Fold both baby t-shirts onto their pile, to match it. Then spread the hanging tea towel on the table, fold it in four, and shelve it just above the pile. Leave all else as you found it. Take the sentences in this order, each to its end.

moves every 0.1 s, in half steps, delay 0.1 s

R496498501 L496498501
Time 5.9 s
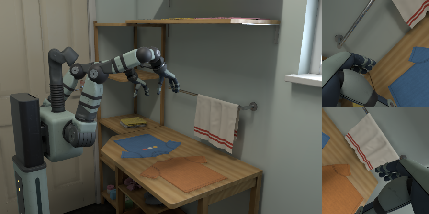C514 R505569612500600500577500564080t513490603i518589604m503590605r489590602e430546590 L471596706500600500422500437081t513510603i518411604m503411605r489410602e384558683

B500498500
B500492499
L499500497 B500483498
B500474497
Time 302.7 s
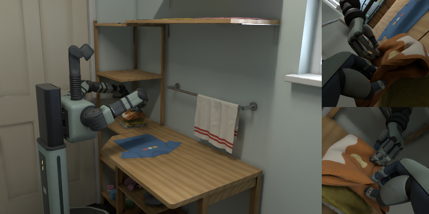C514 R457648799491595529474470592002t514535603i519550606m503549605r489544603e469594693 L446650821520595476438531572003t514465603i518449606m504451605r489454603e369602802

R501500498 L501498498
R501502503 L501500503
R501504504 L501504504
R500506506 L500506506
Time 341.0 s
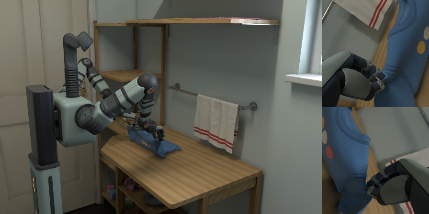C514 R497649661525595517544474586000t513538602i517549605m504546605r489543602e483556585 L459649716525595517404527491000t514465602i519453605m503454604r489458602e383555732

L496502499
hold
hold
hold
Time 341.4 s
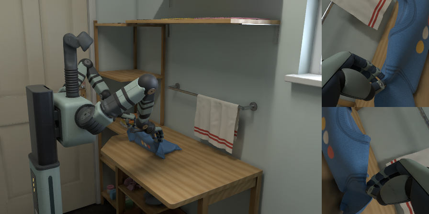C514 R496650661526595517543473586000t513538602i517549605m504546605r489543602e484557585 L458650716525595517404527491000t514465602i519453605m503454604r489458602e383556732

hold
hold
hold
hold
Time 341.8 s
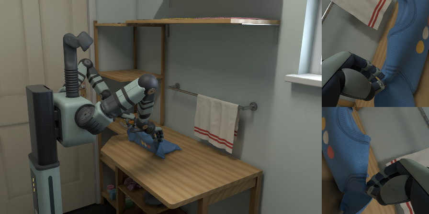C514 R496650661526595517543473586000t513538602i517549605m504546605r489543602e484557585 L458650716525595517404527491000t514465602i519453605m503454604r489458602e383556732

hold
hold
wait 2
B494500500
B483500500
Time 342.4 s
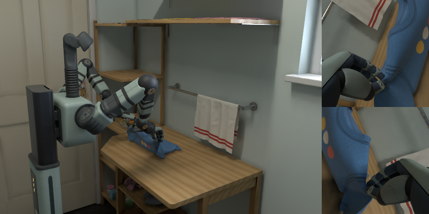C514 R496650661526595517543473586000t513538602i517549605m504546605r489543602e484557585 L458650716525595517404527491000t514465602i519453605m503454604r489458602e383556732

B473500500
B474500500
B485500500
R506502502
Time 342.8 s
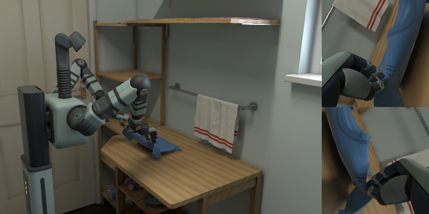C514 R486649655526595517543472586000t513538602i517549605m504546605r489543602e476556580 L449649710526595518404528492000t514465602i519453605m503454604r489458602e376556727

hold
hold
hold
hold
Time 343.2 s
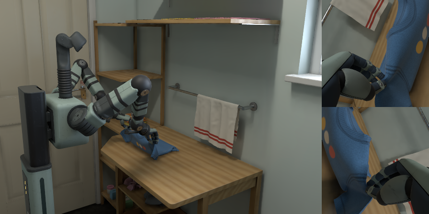C514 R489650656525595517544473586000t513538602i517549605m504546605r489543602e476557580 L451650711525595517404527491000t514465602i519453605m503454604r489458602e376556727

hold
hold
hold
hold
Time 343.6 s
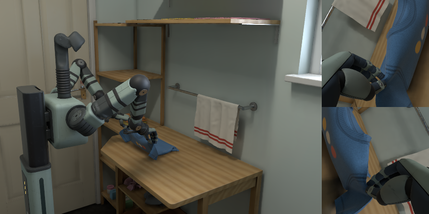C514 R488650655526595517543473586000t513538602i517549605m504546605r489543602e476557580 L450649710525595517404527491000t514465602i519453605m503454604r489458602e375556727

hold
hold
hold
R497504497501500498500 L498504499501500498500
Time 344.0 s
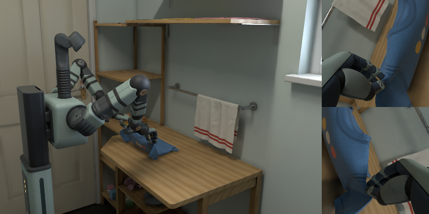C514 R488650655526595517543473586000t513538602i517549605m504546605r489543602e476557580 L450649710525595517404527491000t514465602i519453605m503454604r489458602e375556727

R495510496 L497508497
R493512496503500497500 L493512496503500497500
R494512494 L491514495
R492516493503500497500 L490516492503500497500
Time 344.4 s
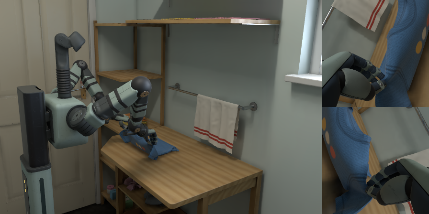C514 R487652655527594518543471586000t513538602i517549605m504546605r489543602e477558580 L450652710527594519405529492000t514465602i519453605m503454604r489458602e376558728

R490518492504498495500 L490518492504500495500
R488520492504498495500 L490520492504502495500
R488520492504500495500 L488520492502502494500
R486520493504500495500 L489520490503500492500
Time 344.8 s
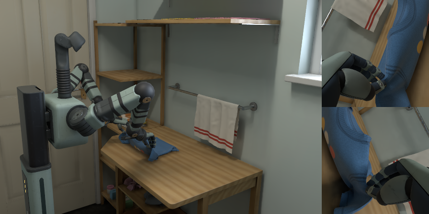C514 R485656654530593521541468585000t513538602i517549605m504546605r489543602e480564578 L448656709530593521405532493000t514465602i519453605m503454604r489458602e376563731

R484522490504500495500 L486522491504500493500
R485524488504500495500 L485522488504500495500
R483524488504498493500 L484524486504500493500
R480524489504498493500 L484524486504500493500
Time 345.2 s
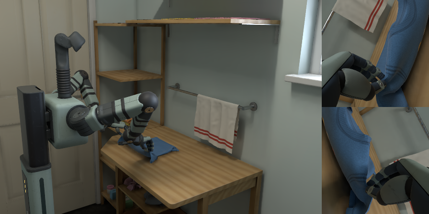C514 R483660652534591523540464584000t513538602i517549605m504546605r489543602e485574575 L445660707534591523407536494000t514465602i519453605m503454604r489458602e374575737

R480524489504498495500 L482522490504500493500t501485494
R480520491504498495500 L485518488504502493500
R482518490504498495500 L484518492504502493500
R487516487502500494500 L484516492504500495500i498513495
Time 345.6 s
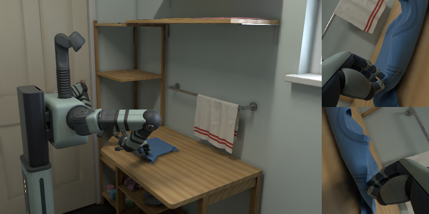C514 R479665650537589526538460583000t513538602i517549605m504546605r489543602e488593570 L442665704538589525409540495000t514465603i519453605m503454604r489459602e371595743

R487514489 L486514493t501485493
R486512491 L488510492m501505498
R487508494t502514493 L490508492t501484493r500501500
R490506492 L491508490
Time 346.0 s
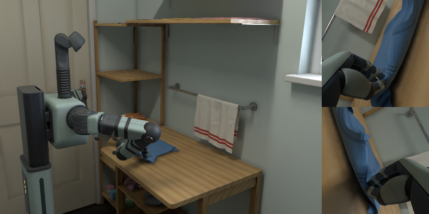C514 R477668648539588526538459583000t513538602i517549605m504546605r489543602e488607569 L440668704539588527409541495000t514465603i519453606m503454605r489459602e370608742

R491506495 L490506492m500506498e494522498
R493504496500500500500 Li498514495e492514499
hold
hold
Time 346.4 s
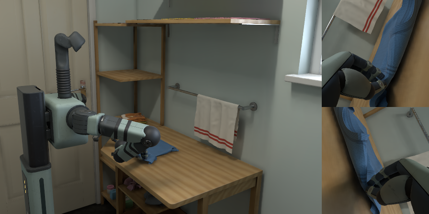C514 R476669647539588526538458583000t513538602i517549605m504546605r489543602e487611569 L438669702539588526409542495000t514465603i518453606m503454605r489459602e369613742

Lt501483492i498514494m500506497r500501500
hold
Lt502482492
R496498499
R494498500
hold
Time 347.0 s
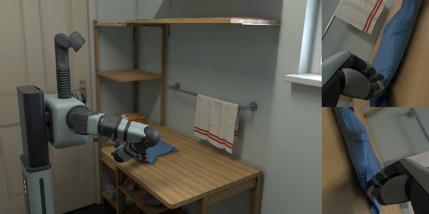C514 R476669647539588526538458583000t513538602i517549605m504546605r489543602e487611569 L438669702539588527409542495000t512465603i516453606m503455605r489460602e369613742

hold
hold
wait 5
R498494499e502488501 L497494497e500494500
R498480499e502474501 L497480497e500480500
